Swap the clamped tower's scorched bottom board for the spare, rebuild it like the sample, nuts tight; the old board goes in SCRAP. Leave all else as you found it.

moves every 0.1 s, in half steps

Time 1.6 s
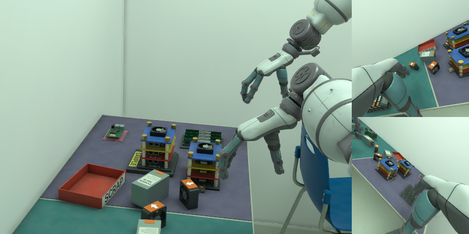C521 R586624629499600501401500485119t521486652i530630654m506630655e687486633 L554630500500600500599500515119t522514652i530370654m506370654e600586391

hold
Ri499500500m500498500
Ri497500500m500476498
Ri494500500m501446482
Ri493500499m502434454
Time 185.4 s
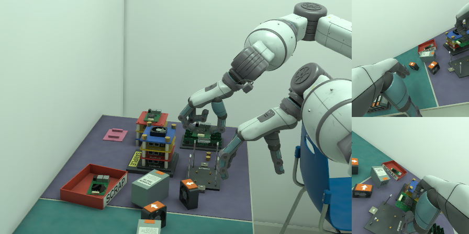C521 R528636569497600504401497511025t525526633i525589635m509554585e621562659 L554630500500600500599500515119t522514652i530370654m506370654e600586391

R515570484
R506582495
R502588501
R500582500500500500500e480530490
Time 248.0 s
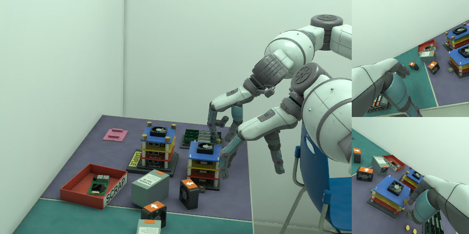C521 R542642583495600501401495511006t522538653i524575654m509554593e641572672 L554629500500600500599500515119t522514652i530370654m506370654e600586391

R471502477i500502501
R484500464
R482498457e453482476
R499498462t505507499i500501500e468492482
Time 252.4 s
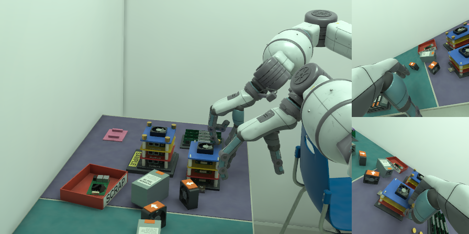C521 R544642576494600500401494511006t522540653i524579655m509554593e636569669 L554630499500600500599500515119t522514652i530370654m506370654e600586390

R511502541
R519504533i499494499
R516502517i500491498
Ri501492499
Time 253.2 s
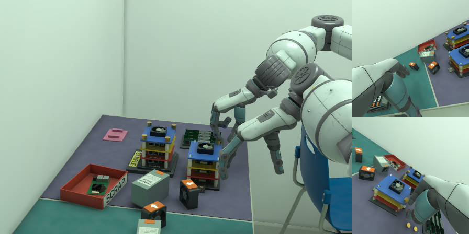C521 R546643582495600501401495511006t522538653i524575654m509554593e644573672 L554630500500600500599500515119t522514652i530370654m506370654e600586391

R472500504i500503501
R449500504e469488486
R458500487e461488482
R480500469
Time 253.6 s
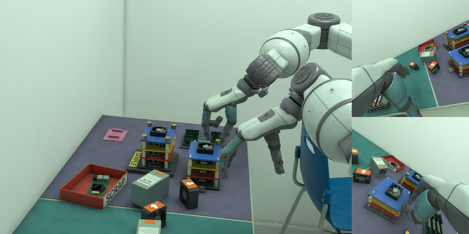C521 R538643582495600501401495511008t521538653i524578655m509554593e638571670 L554630500500600500599500515119t522514652i530370654m506370654e600586391

R485500458
R486498456
R515498469t507509499
R549500490t505509499
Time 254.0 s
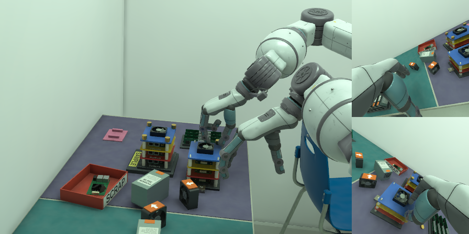C521 R538643574495600501401495511009t521537654i524578655m509554593e631567666 L554630499500600500599500515119t522514652i530370654m506370654e600586391

R544500515t501502500i500499500
R515498534t499499500
R507500540
R511504541
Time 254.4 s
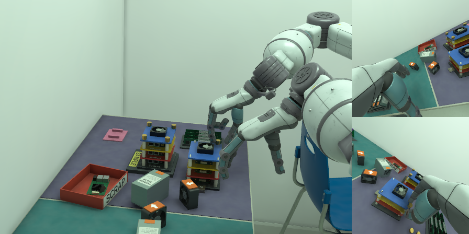C521 R543642579494600501401494511010t522539653i524584656m509554593e639571670 L554630499500600500599500515119t522514652i530370654m506370654e600586390

R489502530i499492498
R461498513i500492498
R462498489i500498499
R481502467i500501500
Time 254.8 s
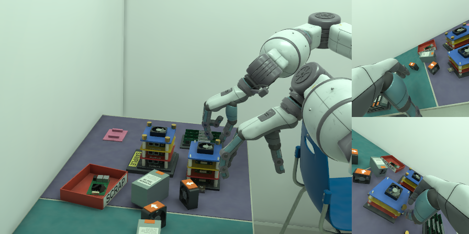C521 R539643582495600500401495511006t522538653i524576654m509554593e638570670 L554630500500600500599500515119t522514652i530370654m506370654e600586391

R483502457e456482479
R483498457e455482476
R510498472t505509499e481494488
R540500491t503509498e518508510
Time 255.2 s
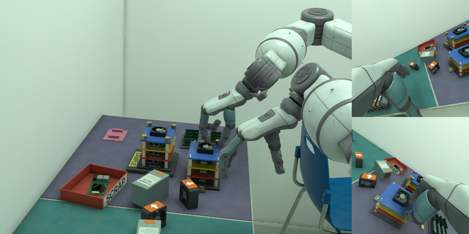C521 R538643574495600501401495511009t521537654i524577655m509554593e631567666 L554630499500600500599500515119t522514652i530370654m506370654e600586391

R539500516t501503499e536520519
R521498533t499500500
R513500539
R516506538t499498501
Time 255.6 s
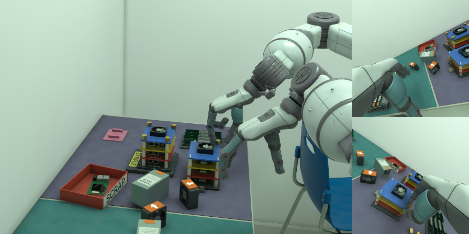C521 R543642579494600501401494511009t521539653i523583656m509554593e639571671 L554630500500600500599500515119t522514652i530370654m506370654e600586390

R490506528i500494499
R461500513i500494499
R462498487i500498500
R481500467i500501500
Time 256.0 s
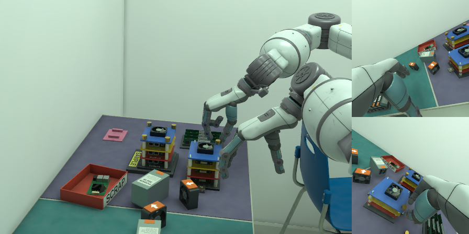C521 R539643582495600500401495511007t521538654i524577655m509554593e638570670 L554630500500600500599500515119t522514652i530370654m506370654e600586391

R483500457i500501500
R483498457t504504499
R510500472t506509498
R540502491t504509498
